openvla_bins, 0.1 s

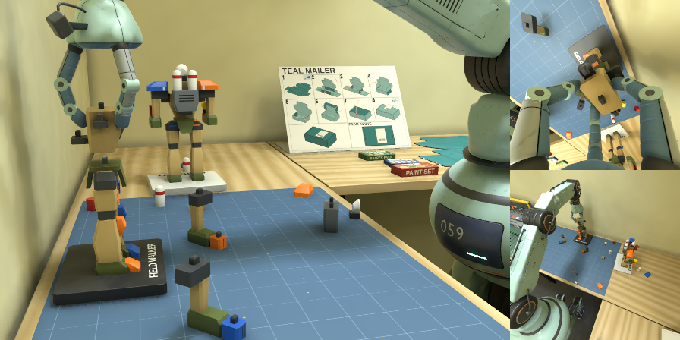R -196 -74 679, 0 97 23, -68 -17 71, 48, tips 0 -31 146, 31 17 147, -26 15 146. Base. Camera 1099, 0 -97 -23

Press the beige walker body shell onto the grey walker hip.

128 129 128 130 132 129 59 128 128 128 128 128 128 128 128 128 128 128 128
